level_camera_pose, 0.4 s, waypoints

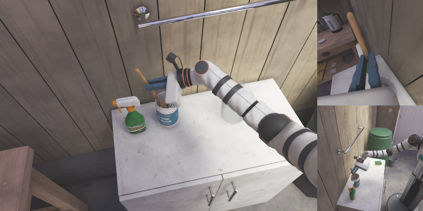R -84 637 546, -95 30 12, 10 -8 99, 11. Camera 900, -7 82 58, 100 8 0
R479659386405530512510492599011

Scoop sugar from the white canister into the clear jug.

R484670388403522513513494599000
